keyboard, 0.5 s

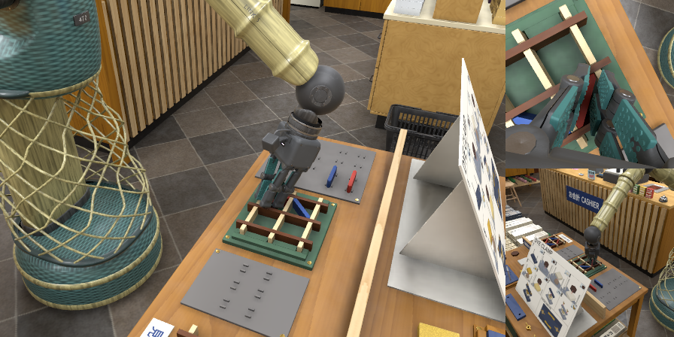R 46 535 654, -34 93 -15, -38 1 92, 13. Camera 575, 1 58 81, 100 -2 0

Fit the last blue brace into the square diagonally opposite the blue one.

> d9 r29 w7 q3 z15
